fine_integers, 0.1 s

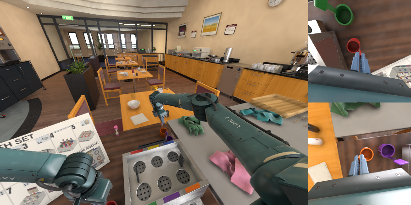R 630 -274 108, 1 -26 -96, -100 -9 1, 3. L 309 104 110, 1 0 -100, 41 91 1, 3. Base. Camera 115 -30 582, 82 -29 -49, -33 -94 0
62967,-27420,10816,21733,-19809,2819,335,30861,10398,10961,6559,30615,64,335,0,0,0

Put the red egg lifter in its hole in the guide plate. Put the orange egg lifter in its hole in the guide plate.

62961,-27419,10835,21731,-19806,2815,0,30862,10399,11262,6561,30615,60,35,0,0,0
